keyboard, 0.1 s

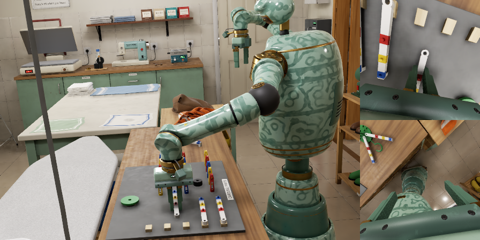R 270 270 1903, 0 100 0, 48 0 88, 110. L -50 572 1108, 1 100 0, -100 1 -7, 13. Base. Camera 598, -2 27 96, 100 7 0

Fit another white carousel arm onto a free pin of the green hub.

L> a1 r11 x13
